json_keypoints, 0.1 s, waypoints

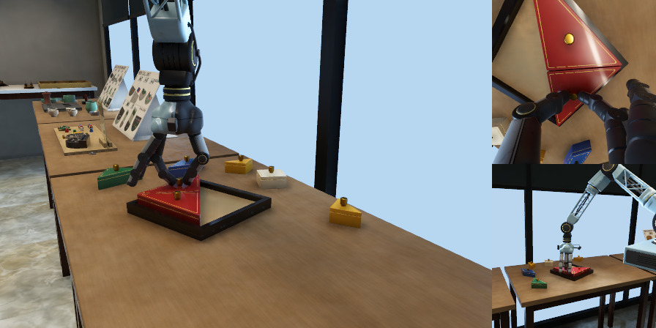R 696 68 69, 0 1 -100, -67 74 1, 13, tips 0 -19 175, 30 101 174, 0 17 178, -30 101 174. Camera 121 -668 346, 71 65 -26, 68 -74 0
{"arm": {"points": [696.8, 66.2, 189.4, 707.2, 55.5, 69.2, 685.5, 79.7, 69.6], "thumb": [0.0, -19.3, 175.2], "index": [30.3, 101.0, 174.1], "middle": [0.0, 16.6, 178.0], "ring": [-30.3, 101.0, 174.1]}}

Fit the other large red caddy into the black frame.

{"arm": {"points": [696.9, 66.2, 189.2, 710.0, 52.5, 69.0, 682.7, 82.9, 69.5], "thumb": [0.0, -24.0, 175.2], "index": [30.3, 100.9, 174.2], "middle": [0.0, 20.3, 178.1], "ring": [-30.3, 100.9, 174.2]}}
